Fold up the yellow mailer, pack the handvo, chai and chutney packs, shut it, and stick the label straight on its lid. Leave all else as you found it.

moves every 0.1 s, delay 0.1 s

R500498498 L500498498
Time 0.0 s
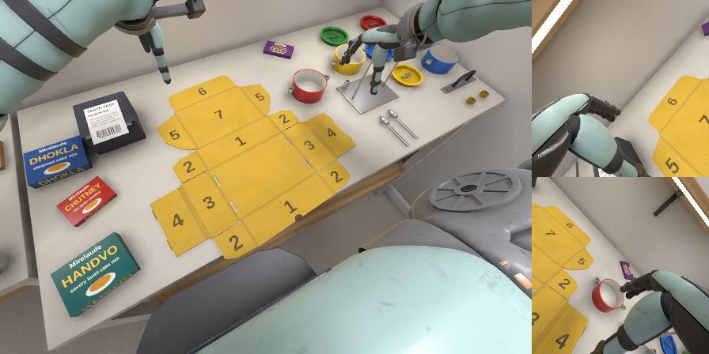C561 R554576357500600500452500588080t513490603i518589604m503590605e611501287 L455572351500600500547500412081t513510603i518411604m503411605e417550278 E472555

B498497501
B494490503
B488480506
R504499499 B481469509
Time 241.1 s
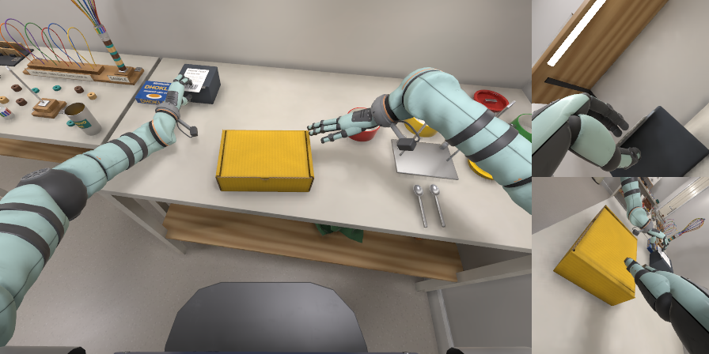C557 R549609347503600509406500533024t547587562i523620582m503629586e615576282 L439617408512553584493585448024t513479604i518443605m504442605e413583295 E500552

Lt500496500i500505500m500505500
Lt500496500i500505500m500505500
Lt500496500i500505500m500505500
Lt500496500i500501500m500501500
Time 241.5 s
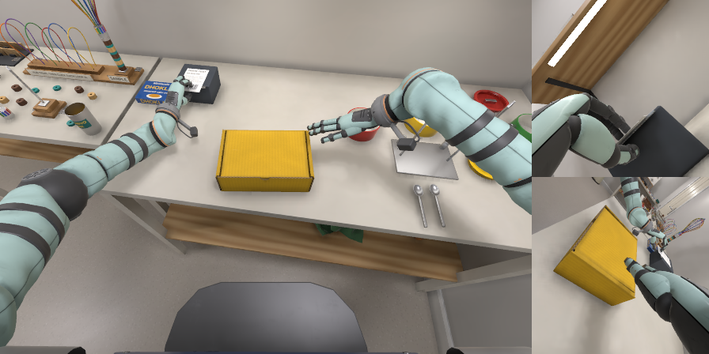C557 R549609347503600509406500533024t547587562i523620582m503629586e615576282 L439617408512553584493585448014t513475605i518448606m504448605e413583295 E500552

Lt500495500i500499500
Lt500495500
L500498499t500495500
Lt499495500
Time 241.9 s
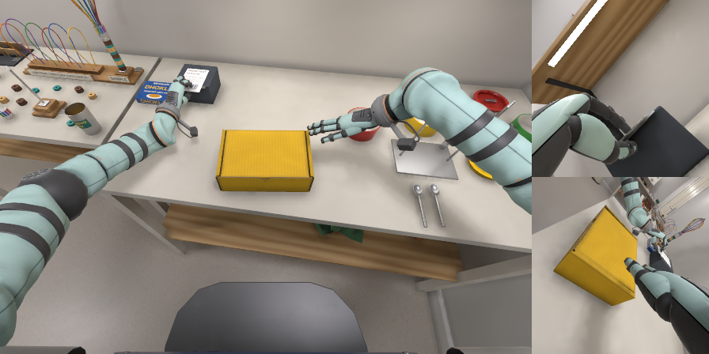C557 R549609347503600509406500533024t547587562i523620582m503629586e615576282 L439617408512553584493585448010t513470605i518448606m504448606e413583295 E500552

Lt499495500
Lt500498500i500502500
Lt501495498i500505499m500503499
Lt501495497i500506498
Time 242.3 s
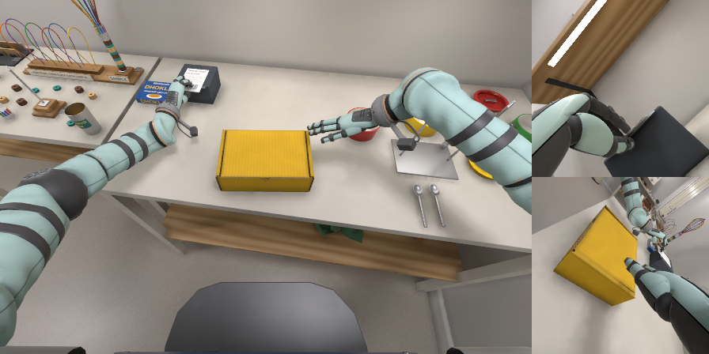C557 R549609347503600509406500533024t547587562i523620582m503629586e615576282 L439617408512553584493585448005t513465605i518448606m504448605e414583295 E500552

Lt501493497i500507498m500505499
hold
Lt500494498i499507498
Lt501493498i499507498m500505498
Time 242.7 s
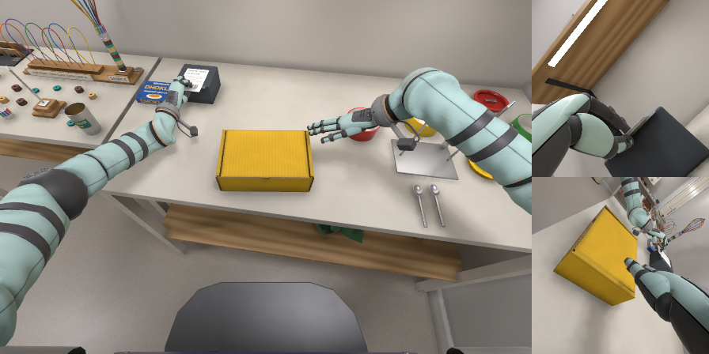C557 R549609347503600509406500533024t547587562i523620582m503629586e615576282 L439617408512552584493585448000t513463603i518450605m504449606e414583295 E500552

Lt501492497i499508497
L500499497t501491497i500509497m500506498
L499496494
L498492490t501490496i499510496m500507497
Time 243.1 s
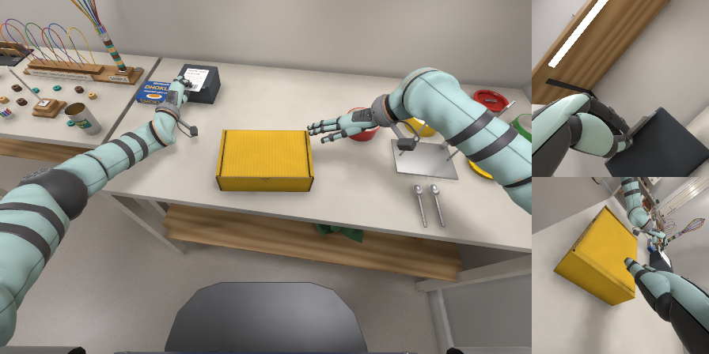C557 R549609347503600508406500533024t547587562i523620582m503629586e615576282 L439617408512552584493585448000t513462603i518450605m503449606e412583294 E500552

L498486486t501489495i499512496m500507497
L497478482t502488495i499512496m500507497
L498471486t502487494i499511496e479490492
L500466492500500500500t502486493i499511495m501506497
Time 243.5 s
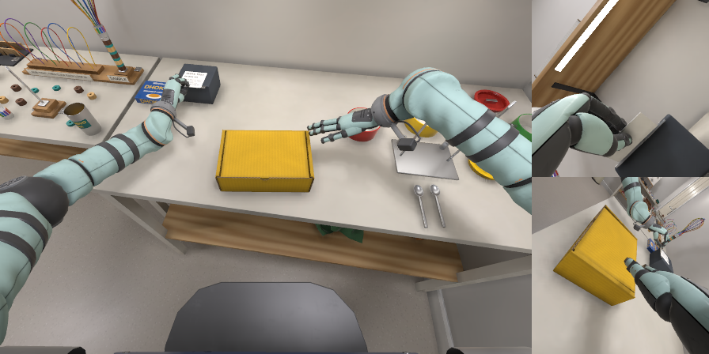C557 R549608347503600509406500533024t547587562i523620582m503629586e615576282 L438610403511553584493585448000t513461603i518453605m503452605e403581290 E500552

L505463499t502485493i499512495m501506497
L513462503
L526468505
L536477503e515492515
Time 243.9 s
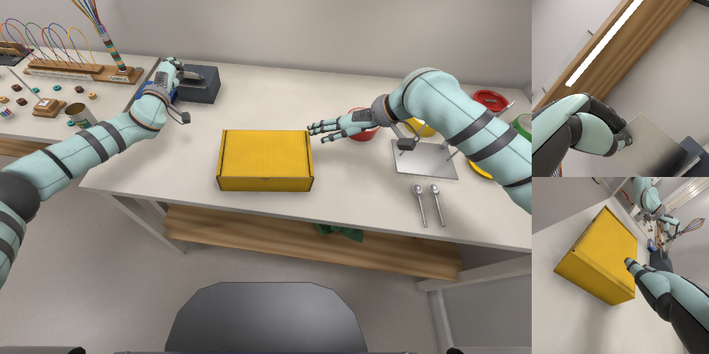C557 R549609347503600508406500533024t547587562i523620582m503629586e615576282 L441597402511553584493585448000t513461603i518453605m504452605e400577290 E500552

L539487487501499500500e511499508
L537494470502498500500e503508498
L533497461e500514492
L531499458502499500500e502518491
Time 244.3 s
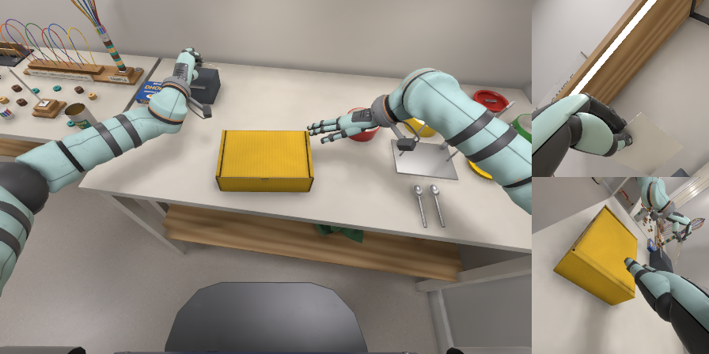C557 R549609347503600508406500533024t547587562i523620582m503629586e615576282 L459591396510552585494586449000t513461603i518453605m504452605e402578291 E500552

L531500458502498499500e505519491
L531501458502498499500e509521492
L531500459e512522492
L531500459502499500500e515523492
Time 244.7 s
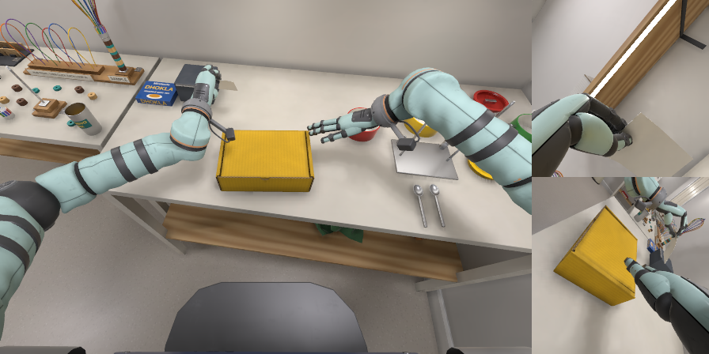C557 R549609347503600509406500533024t547587562i523620582m503629586e615576282 L471591380508550586495587450000t513461603i518453605m504452605e404584289 E500552

L531500458502498500500e519524492
L531500458502498500500e522524491
L531500459e524524490
L531500459501499499500e526523489
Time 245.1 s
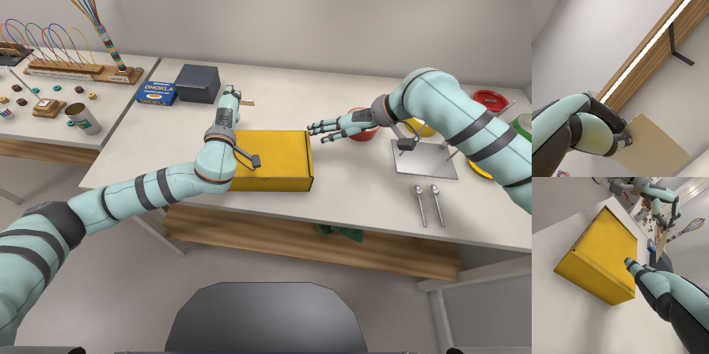C557 R549609347503600509406500533024t547587562i523620582m503629586e615576282 L487592360506548588496588452000t513461603i518453605m504452605e414598283 E500552

L530500459501499499500e527522489
L528500461501499500500e526519489
L517500476
L505498492
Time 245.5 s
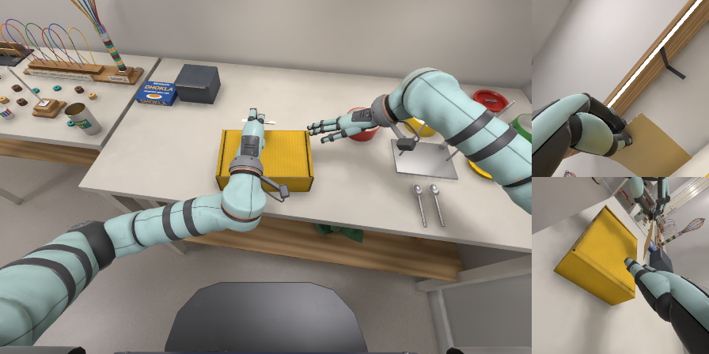C557 R548609347503600509406500533024t547587562i523620582m503629586e615576282 L499592343504547588498588453000t513461603i518453605m504452605e424605279 E500552

hold
hold
hold
R496500499 L500505500500497497500
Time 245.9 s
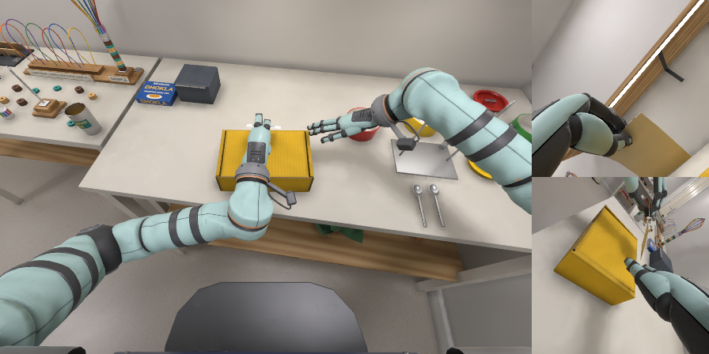C557 R549609347503600509406500533024t547587562i523620582m503629586e615576282 L500592343504547588497588453000t513461603i518453605m504452605e425606279 E500552

R492502500 L501511500500495495500
R490503500 L501514498500496497500
R490503500 L500515497
R489503500 L499514494
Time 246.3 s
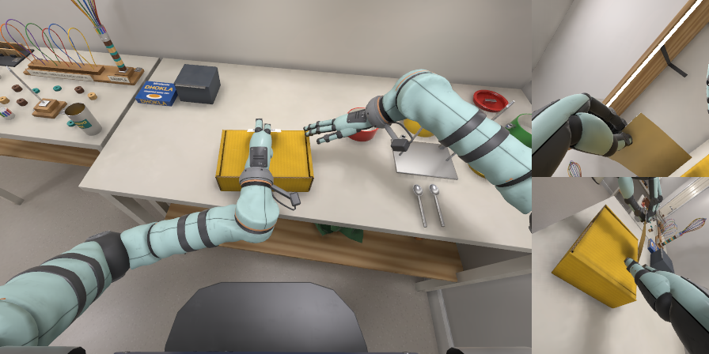C557 R546610348503600508406500533024t547587562i523620582m503629586e613577283 L500597343502547588504588453000t513461603i518453605m504452605e428608276 E500552

R489502500 L498511491
R490502499 L498511489e497502495
R490503499 L499512489
R490503500 L499512490
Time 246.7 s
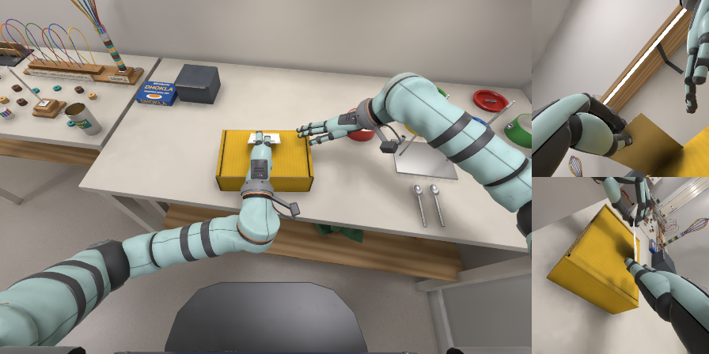C557 R541612348503600508405500533024t547587562i523620582m503629586e610579285 L500604339502547588504588453000t513461603i518453605m504452605e427611272 E500552

R491503500 L500513491
R490502500 L499513493
R491502500 L499511494
R494501500 L499507496
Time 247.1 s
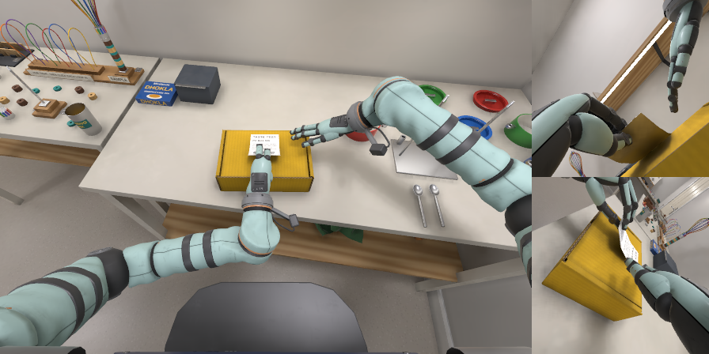C557 R538614348503600508405500533024t547587562i523620582m503629586e608580287 L500609337502547588504588453000t513461603i518453605m504452605e427612270 E500552

hold
hold
hold
R489499499
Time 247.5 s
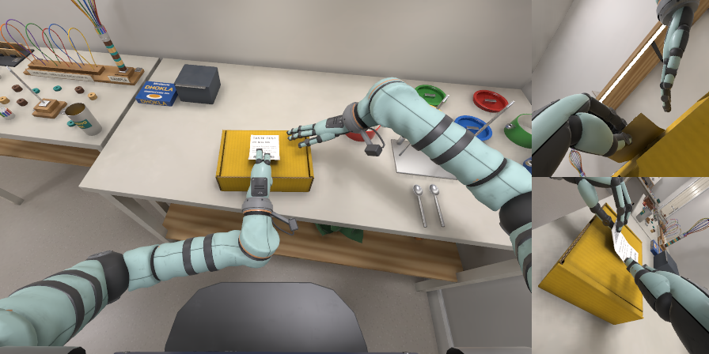C557 R536615349503600509406500533024t547587562i523620582m503629586e607581287 L500611336502547588504588453000t513461603i518453605m504452605e427613269 E500552

R478500498
R474501498
R473500499
R473500499
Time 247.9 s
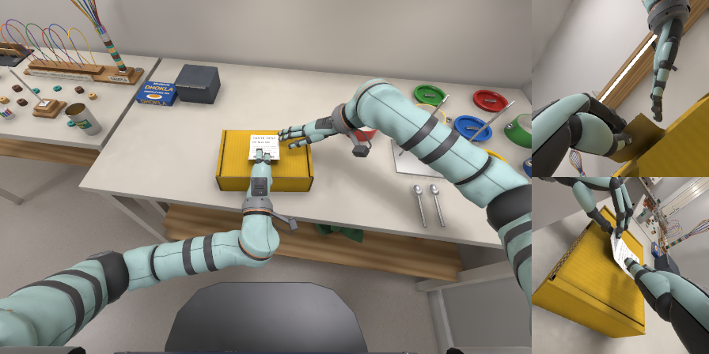C557 R527615348503600508406500533024t547587562i523620582m503629586e601582291 L500611336502547588504588453000t513461603i518453605m504452605e427613269 E500552

R476501499
R486503498
R495504498
R499506499
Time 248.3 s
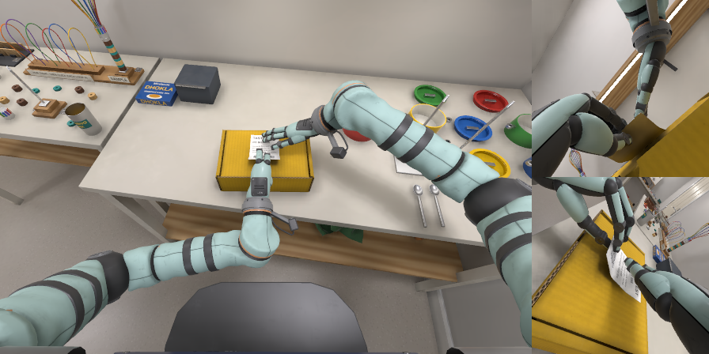C557 R520617348503600508406500533024t547587562i523620582m503629586e597584293 L500611336502547588504588453000t513461603i518453605m504452605e427613269 E500552

R500506499
R501506499
R501505499
R501503499
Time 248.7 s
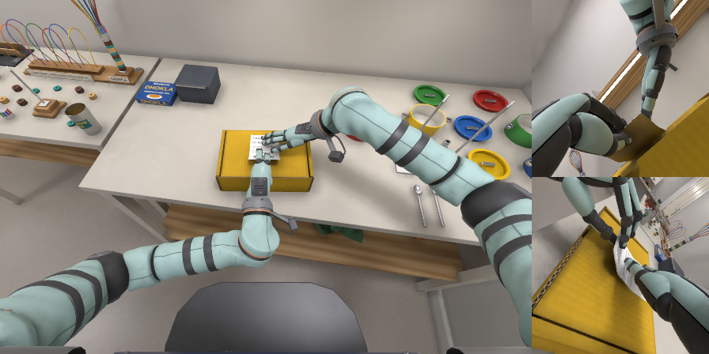C557 R520620348503600509406500533025t547587562i523620581m503630584e596585292 L500611336502547588504588453000t513461603i518453605m504452605e427613269 E500552

Ri500500501
hold
Ri500499501
R500500499499501498500i500498502m500497504 L500498499t501489495i499509497m500505498
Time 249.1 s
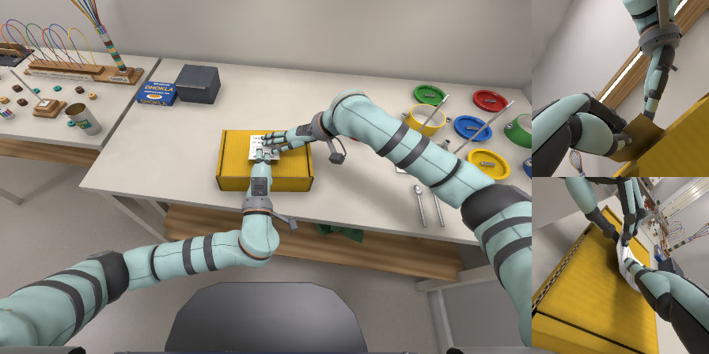C557 R520620348502600509405499533026t547587562i523621581m503631583e597586292 L500611336502547588504588453000t513461603i518453605m504452605e427613269 E500552

Rm501496504 L500497499t500496498i500503499m500502499
Ri500499500 L500496499t500501500i500499500m500499500
Rm500496504 L499495499t500501500
Rm500496505 L499495499t500502500i500498500m500498500
